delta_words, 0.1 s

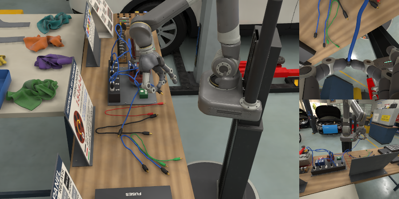R 64 907 1299, 29 94 -21, 57 0 82, 9, tips 0 -18 158, 30 95 176, 0 14 160, -30 94 176. Base. Camera 1171, 2 60 80, 100 -3 0

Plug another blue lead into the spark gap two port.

R right 7 up 9 away 15 tipaway 1 ccw 10 tipleft 2 close 9t500515492i500500500m500476485 B500500500
